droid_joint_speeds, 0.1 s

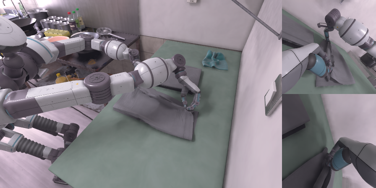R joints 124 -14 -93 22 -141 96 -137, 992 2 45, -25 -61 -75, 93 -38 -1, 0, tips 20 54 151, 25 71 154, 5 67 152. L joints 87 69 -61 99 150 -47 -5, 700 237 50, -35 -87 -34, -93 38 0, 0, tips 22 -53 150, 29 -71 154, 6 -67 152. Torso joints 269. Base. Camera 785 -590 697, -6 73 -68, 100 3 -5

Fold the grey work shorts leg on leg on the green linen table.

[0.00, 0.00, 0.00, 0.01, 0.00, 0.00, 0.00, 1.00, -0.012, -0.083, 0.052, 0.003, 0.044, 0.028, 0.003, 0.025, 0.020, -0.01, 0.01, 0.01, -0.01, 0.01, -0.01, -0.01, 1.00, -0.010, 0.080, 0.040, 0.000, -0.060, 0.020, -0.004, -0.026, 0.007, 0.000, 0.000, 0.000, 0.00]
